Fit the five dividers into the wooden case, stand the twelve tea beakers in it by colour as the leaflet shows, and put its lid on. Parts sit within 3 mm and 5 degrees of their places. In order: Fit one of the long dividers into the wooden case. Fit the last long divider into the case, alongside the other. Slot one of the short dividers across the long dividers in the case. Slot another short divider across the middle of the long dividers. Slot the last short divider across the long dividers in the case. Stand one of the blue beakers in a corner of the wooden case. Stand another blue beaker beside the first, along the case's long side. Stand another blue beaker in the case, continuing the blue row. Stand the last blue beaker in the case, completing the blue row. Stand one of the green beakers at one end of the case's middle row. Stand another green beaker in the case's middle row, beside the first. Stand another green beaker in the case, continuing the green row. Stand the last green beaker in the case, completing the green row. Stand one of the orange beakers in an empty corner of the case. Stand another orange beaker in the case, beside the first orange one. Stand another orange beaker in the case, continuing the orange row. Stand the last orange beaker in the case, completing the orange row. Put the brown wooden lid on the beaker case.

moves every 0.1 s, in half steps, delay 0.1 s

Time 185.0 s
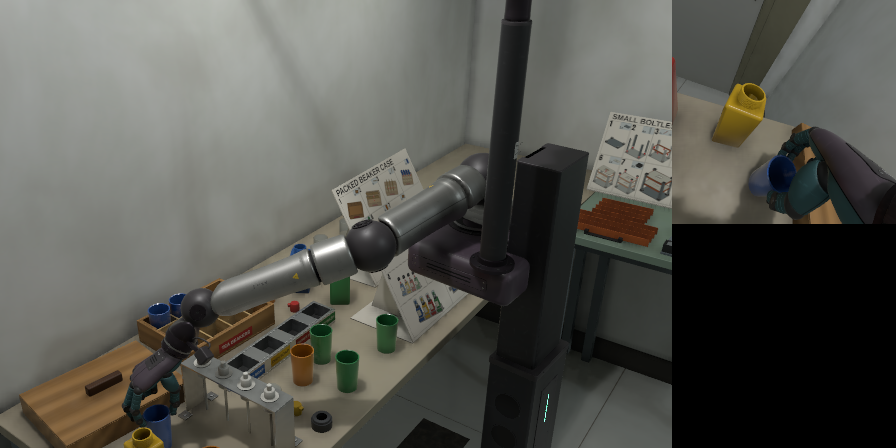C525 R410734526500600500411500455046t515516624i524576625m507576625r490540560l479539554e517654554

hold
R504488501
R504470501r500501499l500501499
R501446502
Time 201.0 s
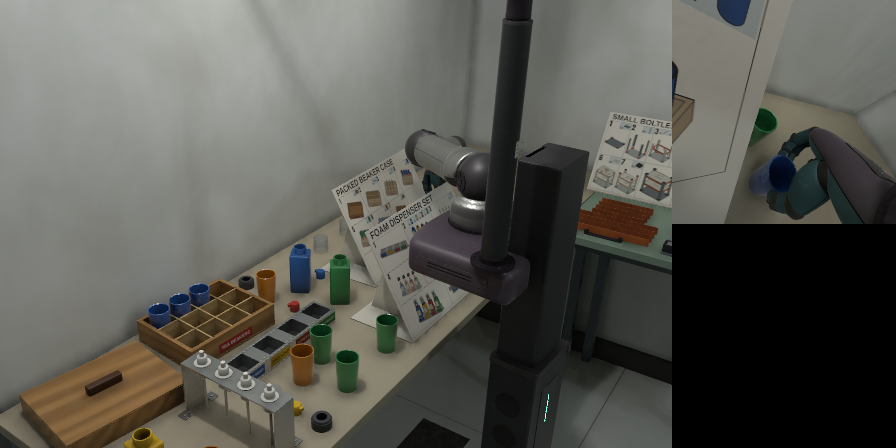C525 R582734799500600500473500596046t515516624i524576625m506577625r490541557l479540552e559655696

R501416498t500516497r499501499l500501499
R499384496
R498364491
R492358483
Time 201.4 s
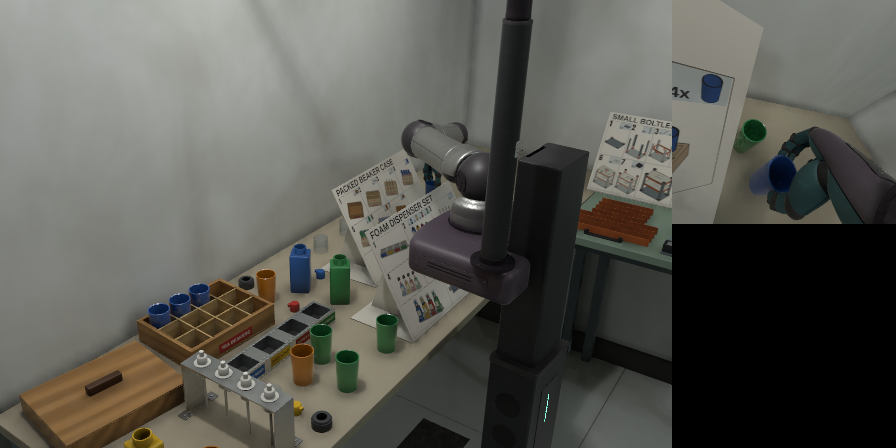C525 R581720799500600500473500596046t515516624i524576625m506577625r490542556l478541551e556649696

R489362468500498500500
R479368450500496500500e440422470
R471380427500492500500e427422458
R463392412500490500500e420426447
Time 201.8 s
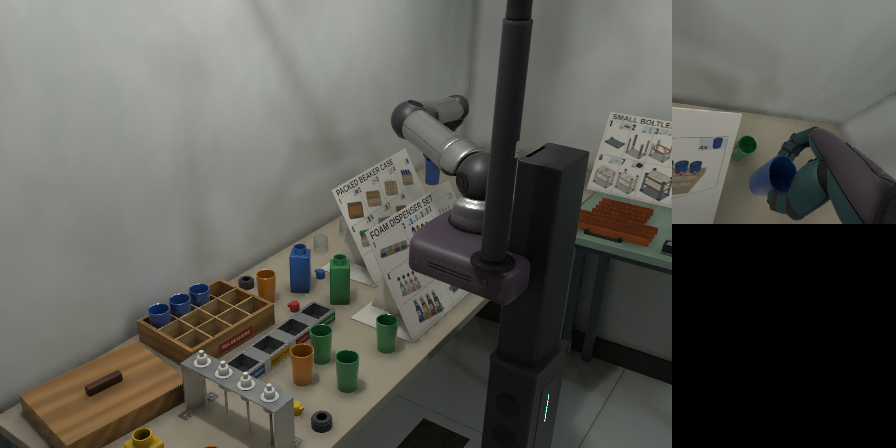C525 R579697793500600500472500596045t515516624i524576625m506577625r490542556l478541551e548635693

R457410396500486500500
R451424388498484499500
R448440379498482499500
R445450376498482499500
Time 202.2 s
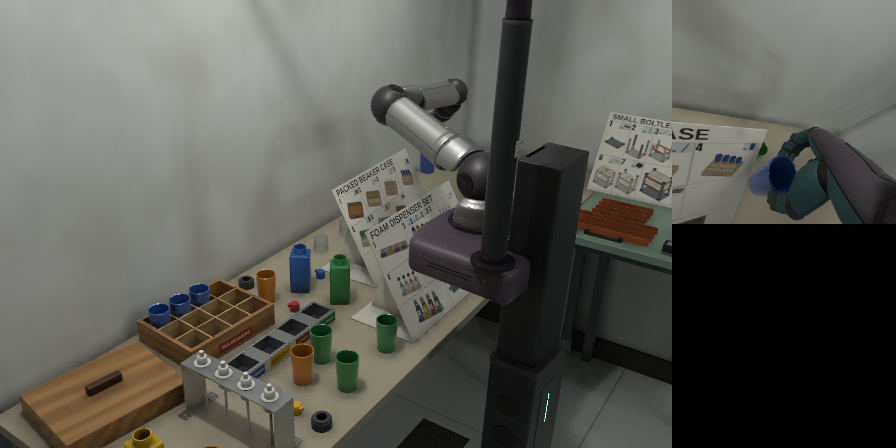C525 R572683777500600501465499594045t515516624i524576625m506577625r490542556l478541551e535622683

R441460372498480499500e429448415
R439468374498478499500e432456411
R435476373498474499500e439460409
R433482374498474499500e444462407
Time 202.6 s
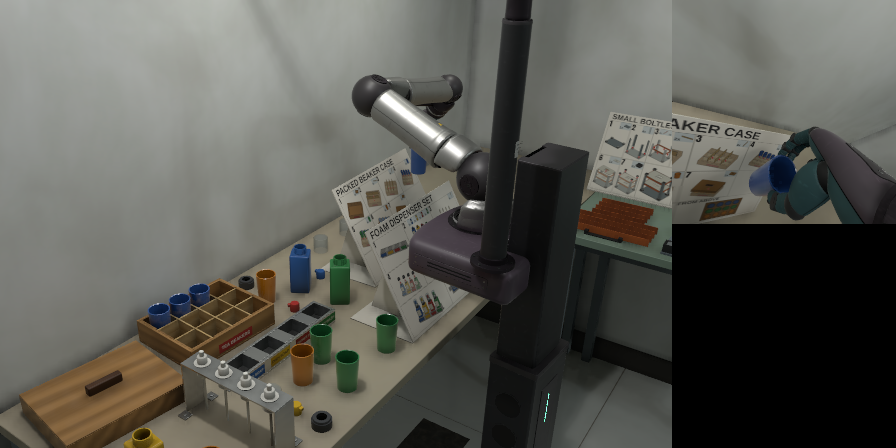C525 R562676756500600501455499589045t515516624i524576625m506577625r490542556l478541551e522612669

R431486374498472499500e449464404
R428490377498472499500e452468399
R423494378498470499500e457472396
R420498381498468499500e462476393
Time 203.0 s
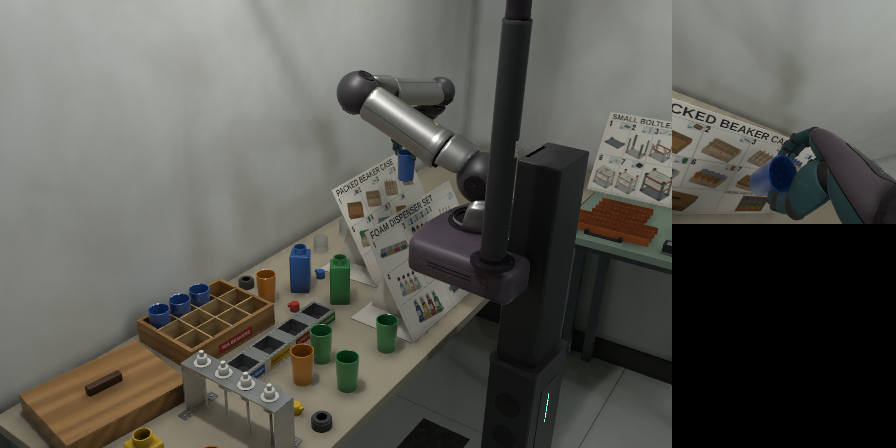C525 R550674735500600501441500581045t515516624i524576625m506577625r490542556l478541551e513606652

R415500384498468499500e467480390
R412500389500468500500e472482388
R409498392499468502500e477486385
R406498395499466502500e484490385
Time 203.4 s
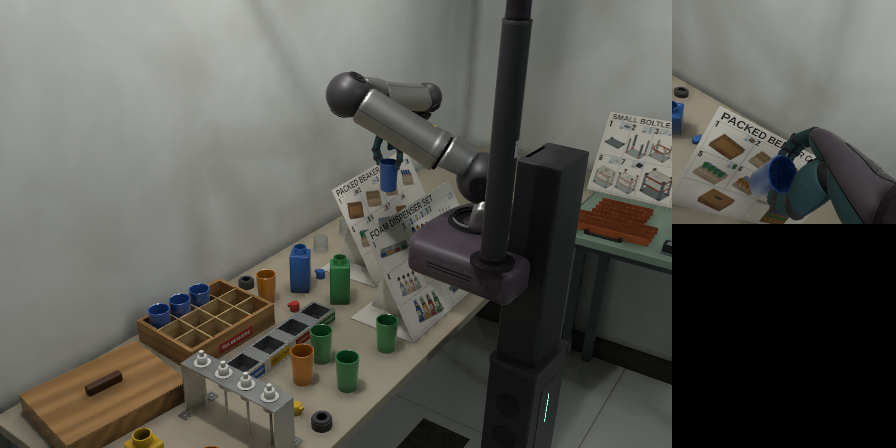C525 R535674716500600501427500569045t515516624i524576625m506577625r490542556l478541551e507602634

R402498401498466499500
R396500405498466499500
R393498410498468499500e500498394
R390500414499468502500e502504399
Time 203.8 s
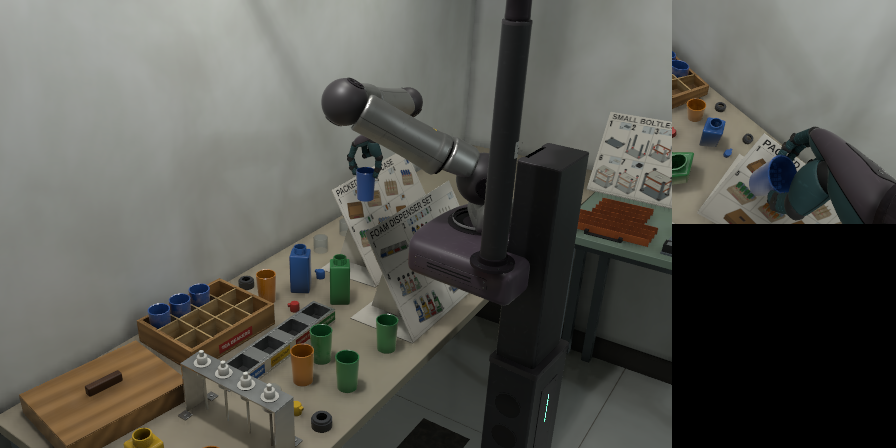C525 R518674699500600501415500553045t515516624i524576625m506577625r490542556l478541551e505600614

R386500419499468502500e504508407
R383500424499468502500e508510417
R381500428500468500500e511510428
R380502434500470500500e508514438
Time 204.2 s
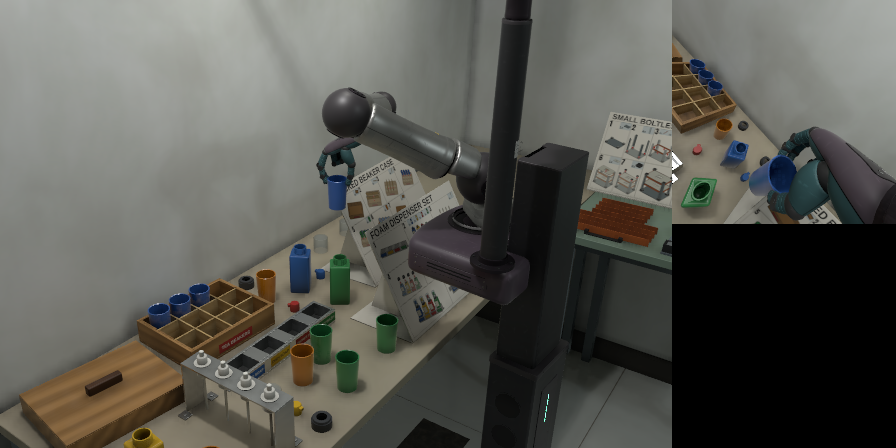C525 R498674686500600501407500537045t515516624i524576625m506577625r490542556l478541551e506601597

R377506435500470500500e507516448
R376508439499472502500e502520459
R373512442499472502500e498522470
R374514447499474502500e494526479
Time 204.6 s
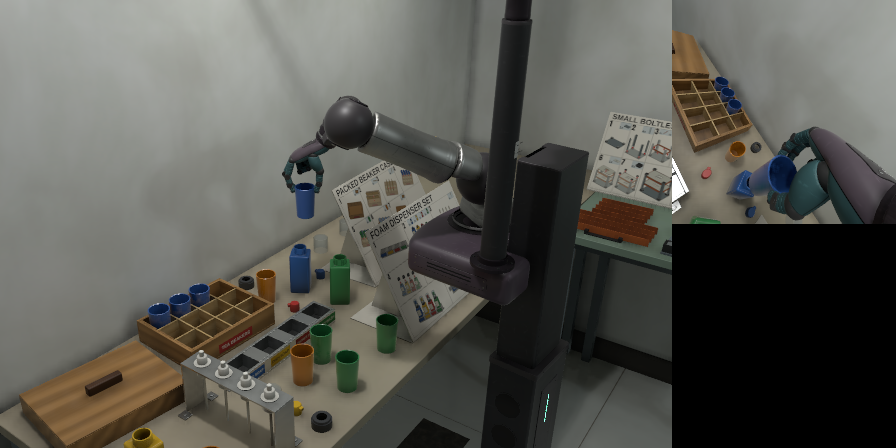C525 R477675675500600500402500520045t515516624i524576625m506577625r490542556l478541551e507604588

R373520450499476502500e489532488
R372524454499478502500
R374530455499480502500
R375536457499482502500
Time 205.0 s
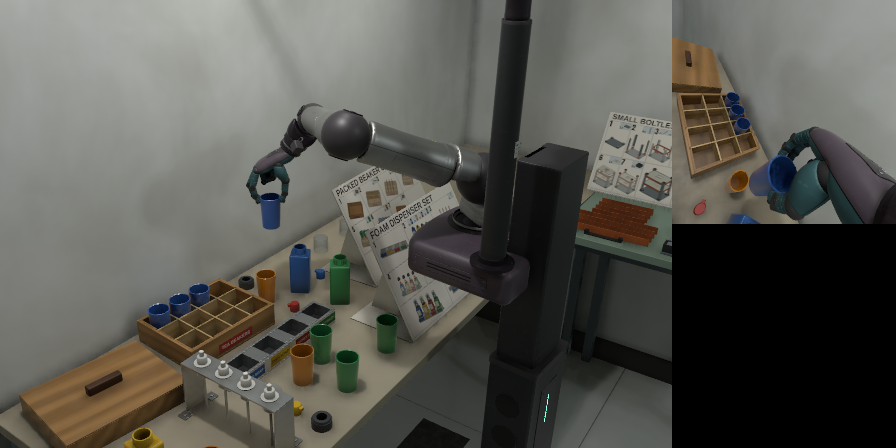C525 R455679666500600500400500506045t515516624i524576625m506577625r490542556l478541551e505609585

R378546460499484502500
R382558463501484502500e474560519
R391574468501486502500e470572525
R406586473502490501500
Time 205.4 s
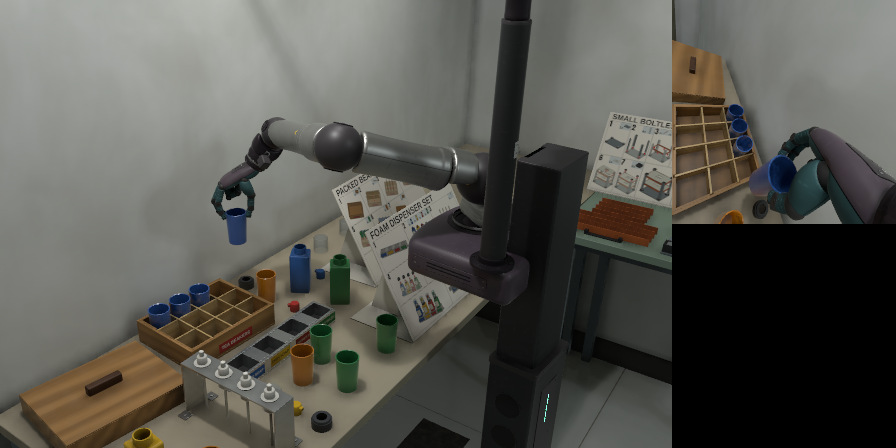C525 R434687659500600500400500496046t515516624i524576625m506577625r490542556l478541551e502616588

R431590480499492502500
R456586487
R478570496
R492550500
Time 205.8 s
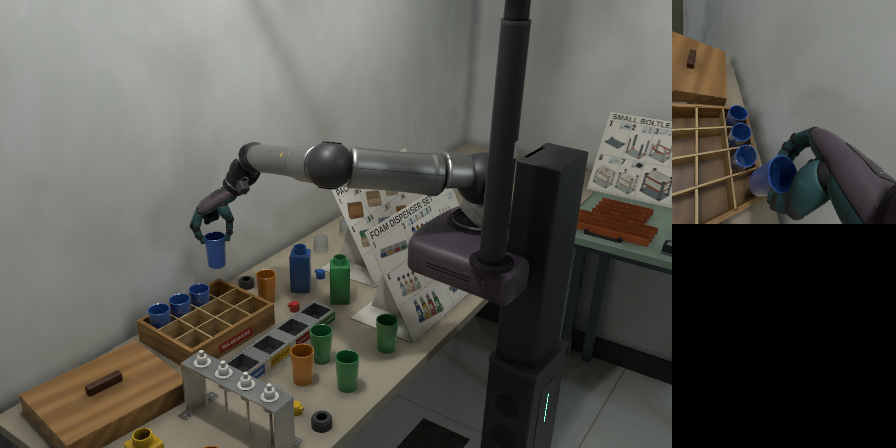C525 R421702656500600500400500491045t515516624i524576625m506577625r490542556l478541551e498627592

R500528500
hold
hold
hold
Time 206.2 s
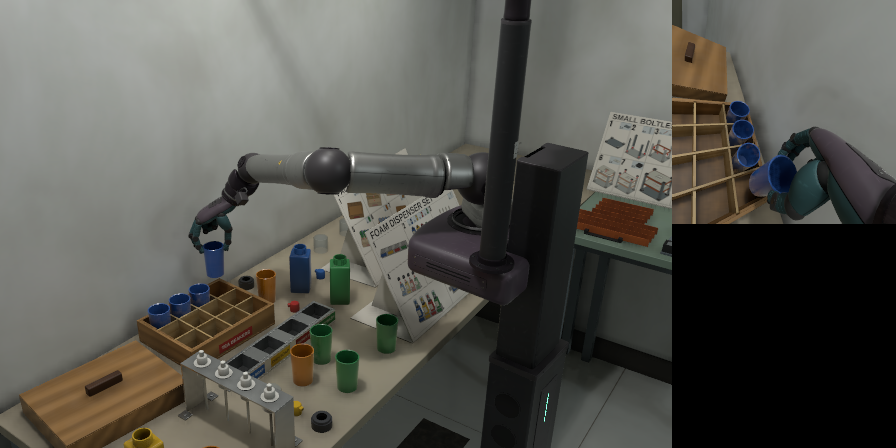C525 R421708656500600500400500491045t515516624i524576625m506577625r490542556l478541551e497631593

hold
hold
hold
R505498504
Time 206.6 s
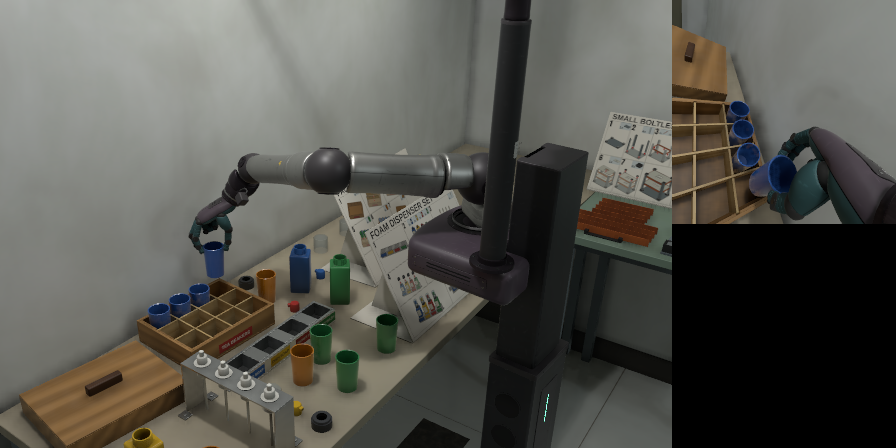C525 R421708656500600500400500491045t515516624i524576625m506577625r490542556l478541551e497631593

hold
hold
hold
hold
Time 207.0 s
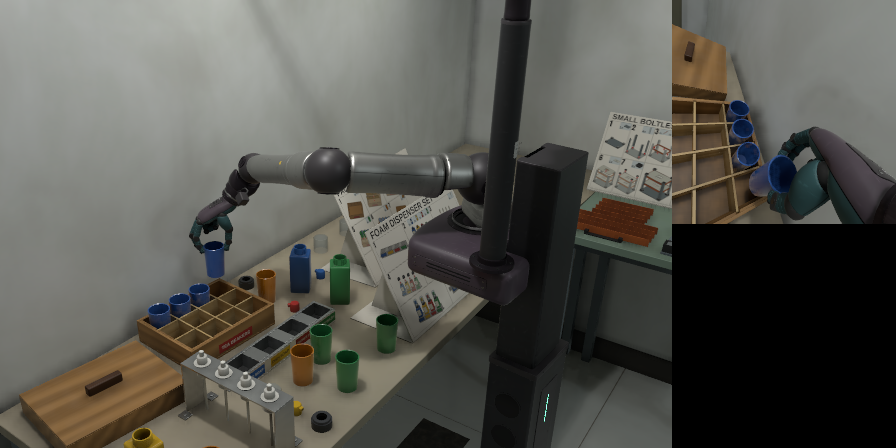C525 R421708656500600500400500491045t515516624i524576625m506577625r490542556l478541551e497631593

R504514499t502516498i499492499r500501499
R507534498
R507558498e496538501
R507570498
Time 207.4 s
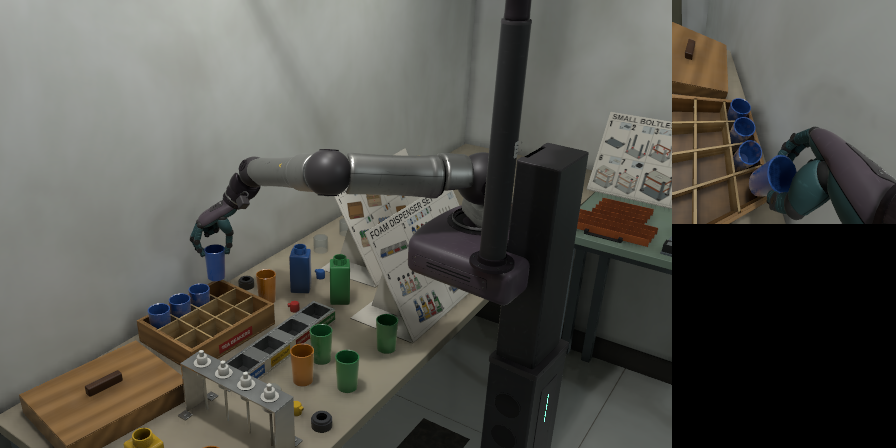C525 R421711656500600500400500491046t515516624i523576625m506577625r490543556l478541551e497632593

R504578499500500500500
R504578501
R504570501
R504558501
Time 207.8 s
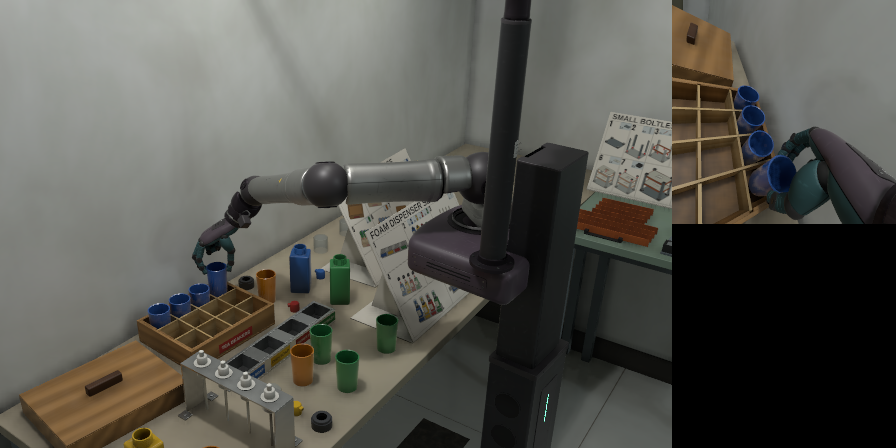C525 R421724656500600500400500491046t515516624i523576625m506577625r490543556l478541551e496639594

R502542499
R502528499
hold
hold
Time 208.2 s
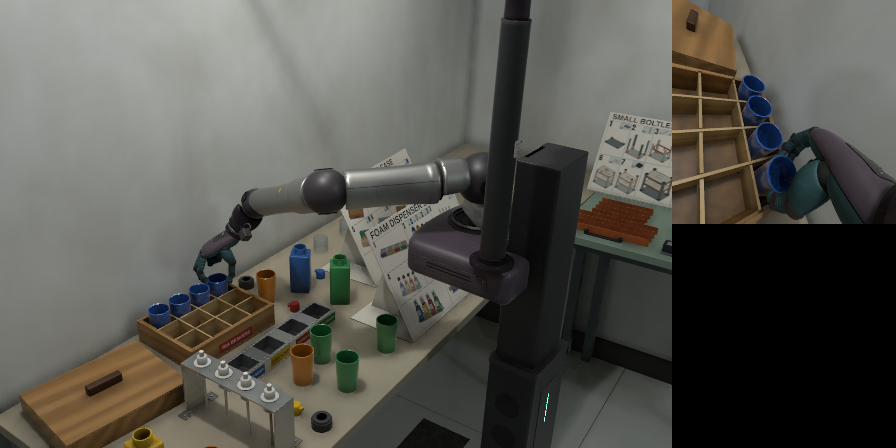C525 R421732656500600500400500491046t515516624i523576625m506577625r490543556l478541551e495644596

R504500501
hold
hold
Rt500516498
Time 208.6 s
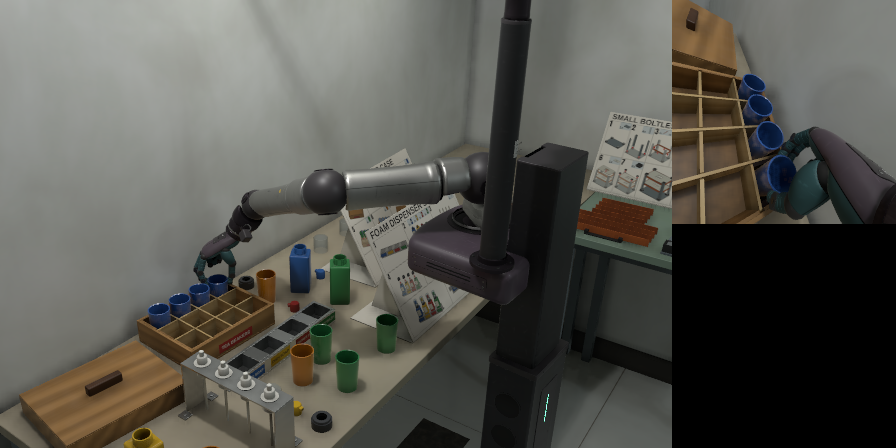C525 R421732656500600500400500491046t515516624i523576625m506577625r490543556l478541551e495644596

Rt500508499i500496499m500496499
Rt501500500i500499500m500499500
Rt500498500i500502500m500502500
Rt500496500i500504500m500504500
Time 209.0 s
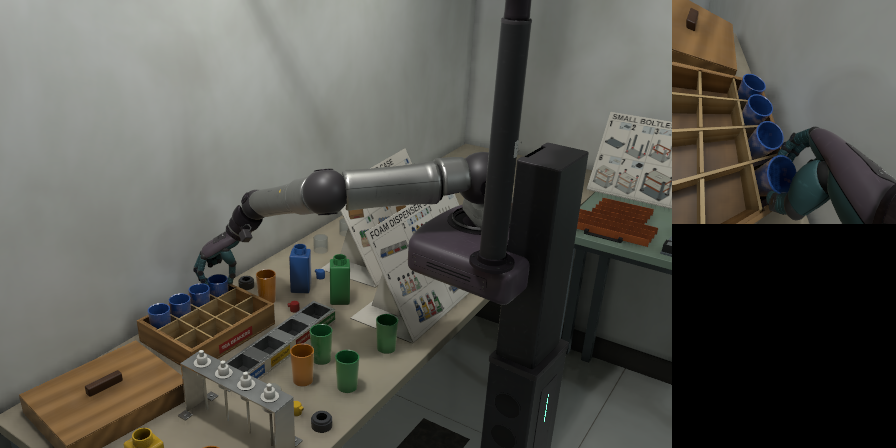C525 R421732656500600500400500491048t515514624i524576625m506577625r490543556l478541551e495644596

Rt500496500i500505500m500505500
Rt500497500m500503500
Rt500499500r500498502l500499502
R502498499i500501500r500498506l501498505
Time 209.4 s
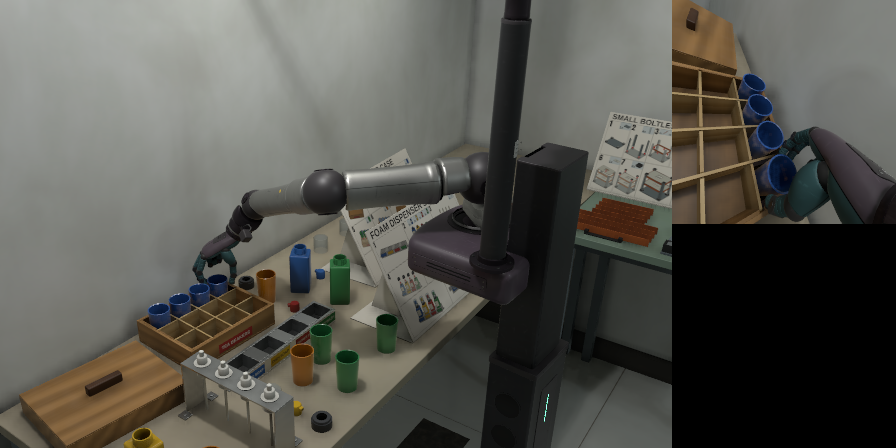C525 R422732656500600500400500491056t515510624i524581625m506582625r490543556l478541551e495644596

Rt500501500r500499504l500499504
Rr500500503
R502492501r500501504l500500502e501504498
R502482501e502498494
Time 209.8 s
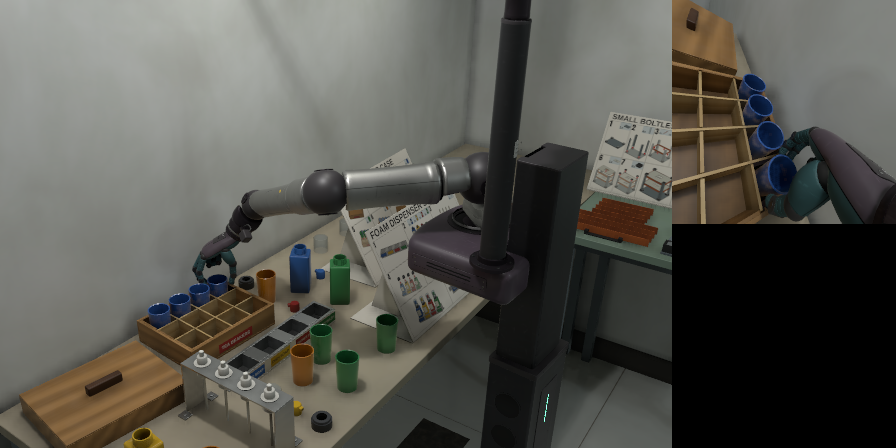C525 R421732656500600500400500491056t515511624i524582625m506582625r490541561l478540556e495644596

R504474499r500500502e500492492
R509468496r500500502l501500502e501486490
R518468489500498500500
R529470479r500499501
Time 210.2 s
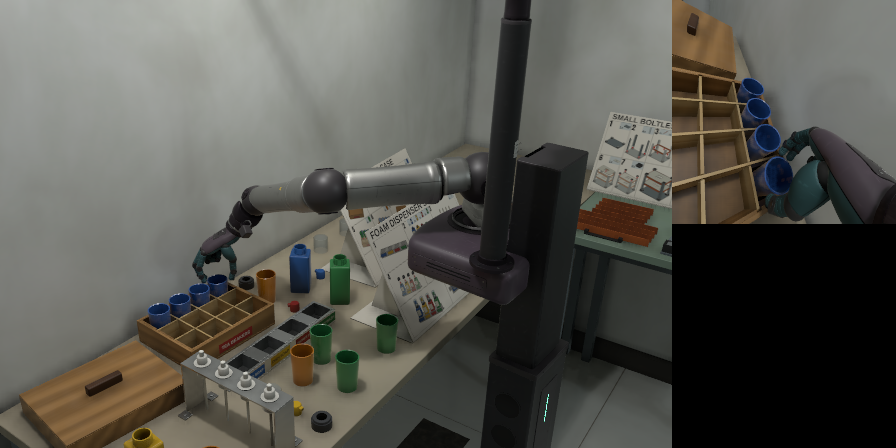C525 R422729656500600500400500491056t515511624i524582625m506582625r490541565l479540558e495643595

R549474462500494500500r500499501l500499501
R575476443500492500500
R597478424500488500500e532460413
R608482415500486500500e537464409
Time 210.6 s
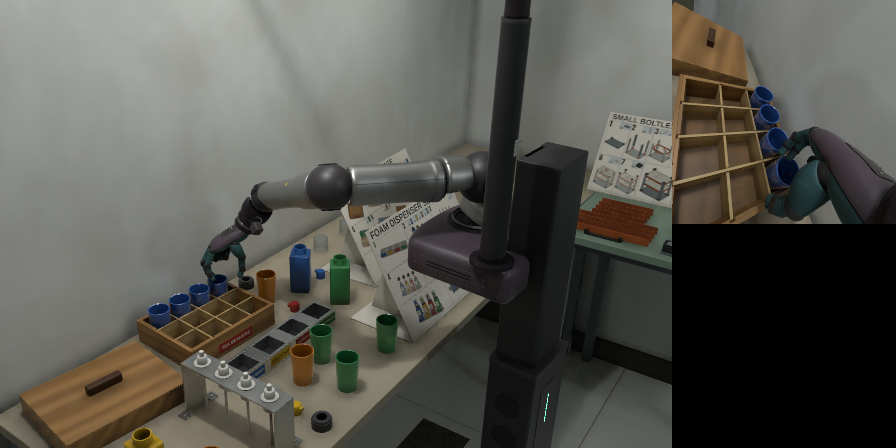C525 R430724649500600500401500488056t515511624i524582625m506582625r490540566l478539559e497638588

R613486412500484500500e540472412
R613488412499482498500e542472419
R613492412499482498500e549470418
R613494412499480498500e552472421
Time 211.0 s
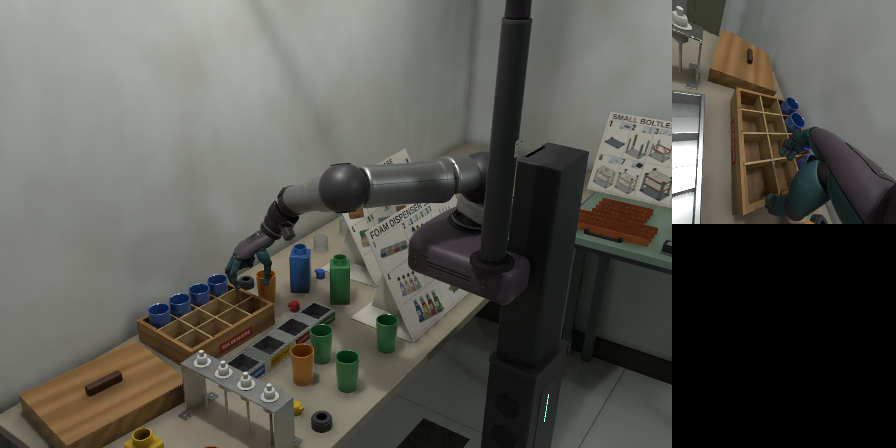C525 R449722634499600500402500479056t515511624i524582625m506582625r490540566l478539559e504632572

R613494412500480500500e555476424
R613496412500480500500e560480424
R613498412500482500500e563480427
R613498412499484498500e569482426
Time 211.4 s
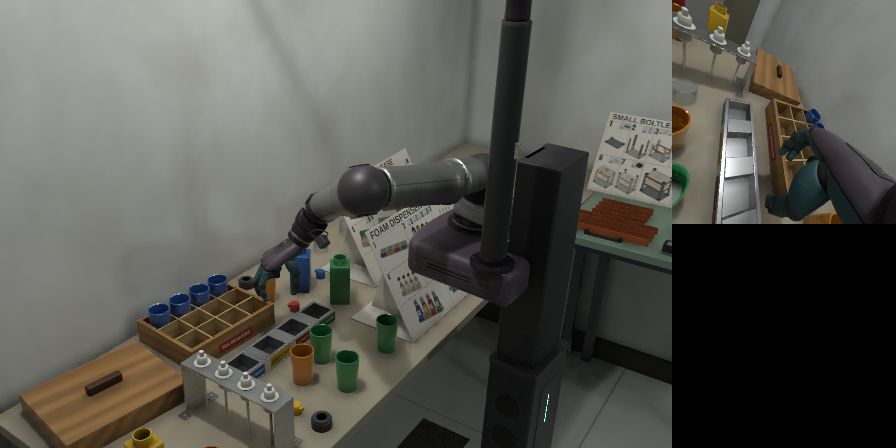C525 R467721619499600501405499468056t515511624i524582625m506582625r490540566l478539559e513628559

R608498417499486498500e570480433
R597498426499488498500e567484442
R577498443
R555500460500494500500
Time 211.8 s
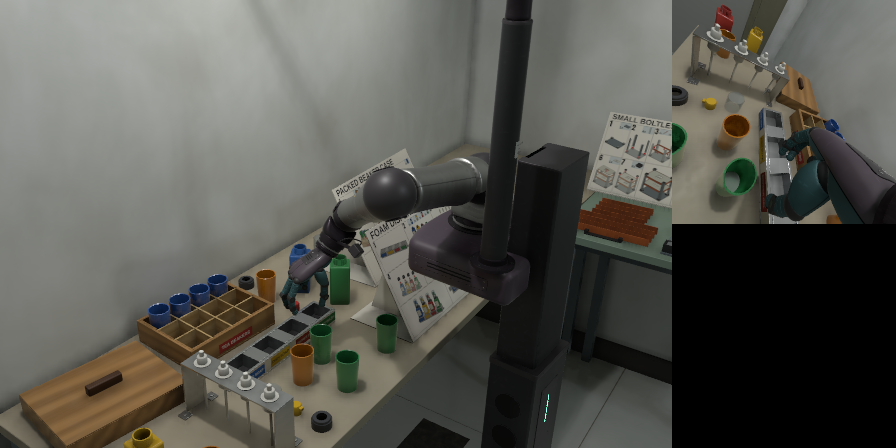C525 R485721605500600500408500461056t515511624i524582625m506582625r490540566l478539559e525625548

R534500475
R518500489
hold
hold
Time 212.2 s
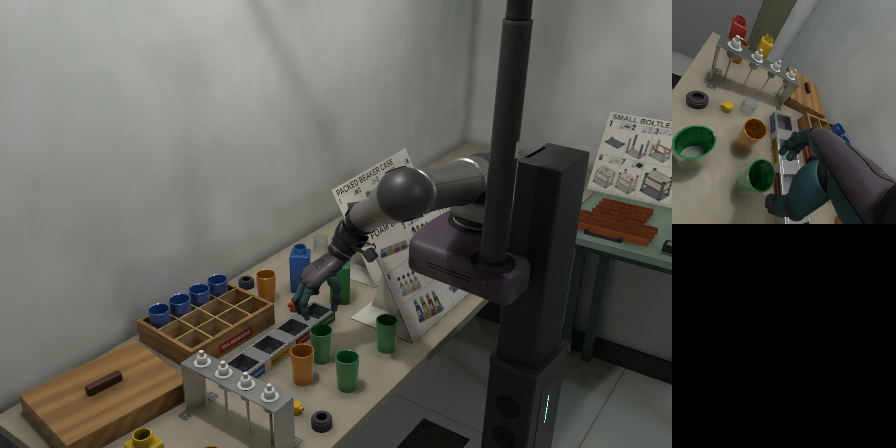C525 R490721601500600501409500459056t515511624i524582625m506582625r490540566l478539559e531623544

hold
hold
hold
hold
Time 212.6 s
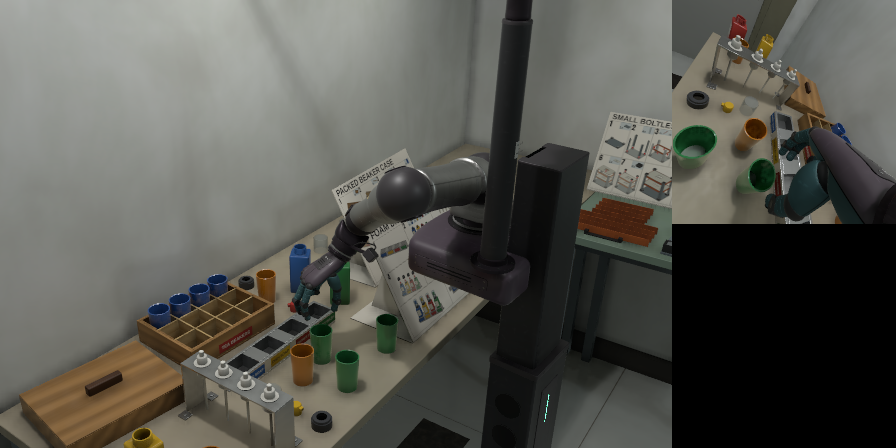C525 R490721601500600501409500459056t515511624i524582625m506582625r490540566l478539559e531623544

R500500500
hold
hold
hold
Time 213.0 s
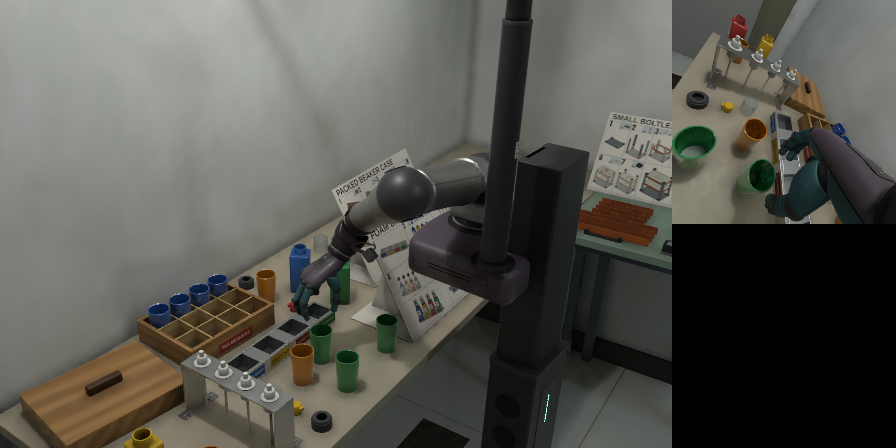C525 R490721601500600500409500459056t515511624i524582625m506582625r490540566l478539559e531623544

R504510495t500496500i500504500m500505500
R503522488
R504536485m500503500e505530489
R504546487e501538490
